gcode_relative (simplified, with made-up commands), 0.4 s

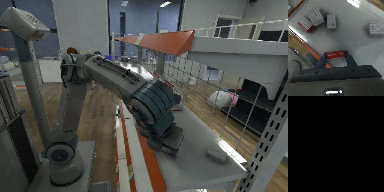R 442 -248 971, 34 34 -88, 70 -72 0, 55. Base. Camera 291 -560 1280, 22 90 -38, 98 -21 5

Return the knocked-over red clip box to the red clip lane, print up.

G91 G1 X7.0 Y6.8 Z-0.7 A-30.6 B27.2 C-7.2 S55.1
